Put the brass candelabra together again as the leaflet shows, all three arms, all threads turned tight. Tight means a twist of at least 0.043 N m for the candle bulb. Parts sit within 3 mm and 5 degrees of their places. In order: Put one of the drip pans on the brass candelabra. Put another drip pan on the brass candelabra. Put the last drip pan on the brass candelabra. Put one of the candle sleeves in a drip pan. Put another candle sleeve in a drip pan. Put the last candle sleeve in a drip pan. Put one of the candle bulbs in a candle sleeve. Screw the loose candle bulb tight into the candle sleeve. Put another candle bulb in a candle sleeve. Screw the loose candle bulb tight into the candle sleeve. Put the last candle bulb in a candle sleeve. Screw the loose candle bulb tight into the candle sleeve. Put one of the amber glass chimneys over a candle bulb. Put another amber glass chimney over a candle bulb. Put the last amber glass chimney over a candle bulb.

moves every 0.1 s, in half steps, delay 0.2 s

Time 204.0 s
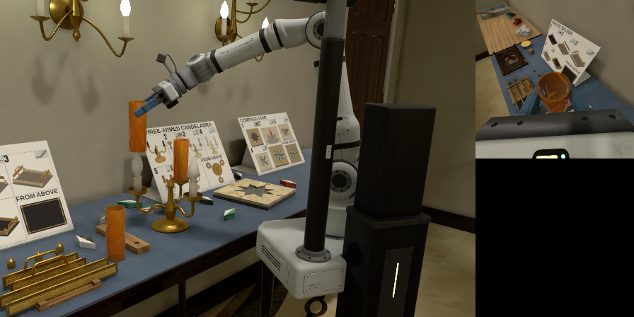C513 R427544556422558474469500595051e559481546

R492508537501508503500
R496518518
R498516506
R499506502
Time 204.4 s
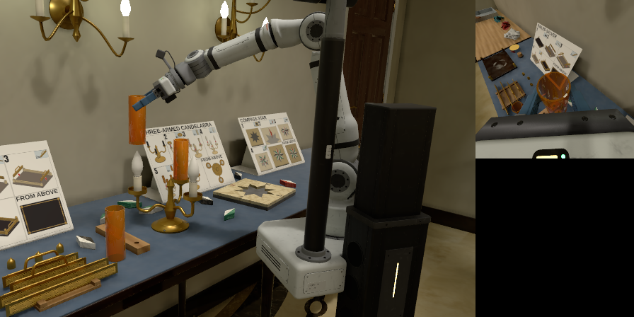C513 R424543567420557480476500597051e555482549

hold
hold
hold
hold
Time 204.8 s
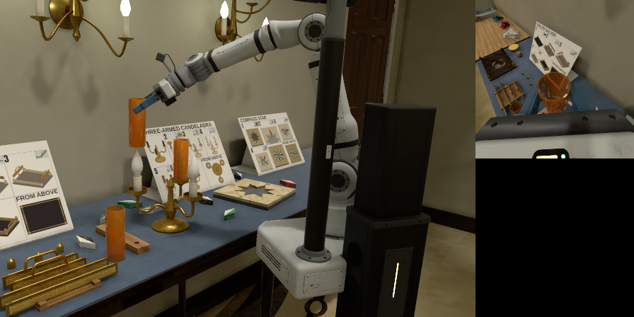C513 R424544568420557480476500597051e554482549

R500516500
R500536500
R500558500
R502570501
R502582501
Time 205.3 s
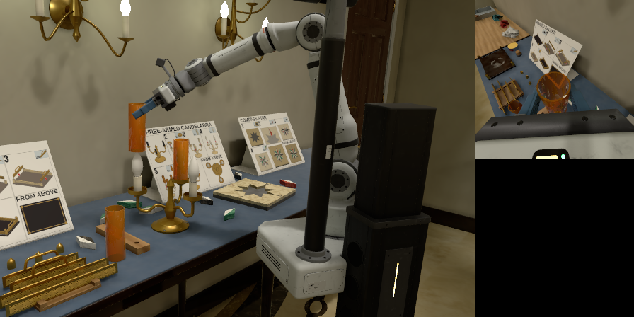C513 R424549568420557480476500597051e553483550

R499584502
R500580500
R502570501
R502552501
